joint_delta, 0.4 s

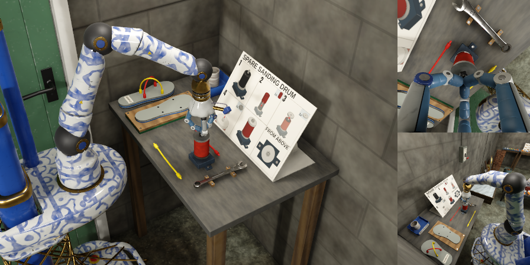R joints -14 20 -36 104 13 59 146, 475 -114 136, 1 -1 -100, -99 -13 -1, 1, tips 0 -9 129, 8 4 129, -6 5 129. Torso joints 492. Base. Camera -240 -1244 1248, 41 65 -64, 85 -53 0

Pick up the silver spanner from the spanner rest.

R497491497487491523506538t500481504i518511504m482509503 B500500500
